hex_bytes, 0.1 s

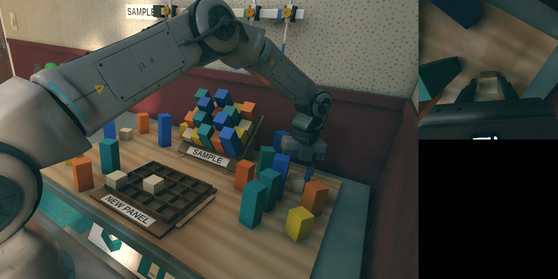R 275 365 635, 0 100 0, 100 0 -9, 54. Base. Camera 408, 3 38 92, 100 -7 0

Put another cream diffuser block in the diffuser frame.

7FD803800800800800CD4800800800
